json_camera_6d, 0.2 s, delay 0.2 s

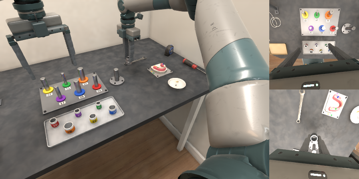R -32 -171 807, -1 76 65, 63 51 -59, 31. L -279 -75 517, 0 77 64, 77 -41 49, 128. Camera 498, 0 -76 -64
{"right": {"position": [-0.032, -0.171, 0.807], "rotation": [0.778, -0.403, 0.483, 0.629, 0.505, -0.591], "gripper": 0.031}, "left": {"position": [-0.279, -0.075, 0.517], "rotation": [-0.632, -0.498, 0.593, 0.775, -0.405, 0.486], "gripper": 0.128}}

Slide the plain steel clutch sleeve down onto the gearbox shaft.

{"right": {"position": [-0.087, -0.154, 0.743], "rotation": [0.778, -0.403, 0.483, 0.629, 0.503, -0.594], "gripper": 0.020}, "left": {"position": [-0.279, -0.075, 0.517], "rotation": [-0.632, -0.499, 0.592, 0.775, -0.406, 0.485], "gripper": 0.128}}
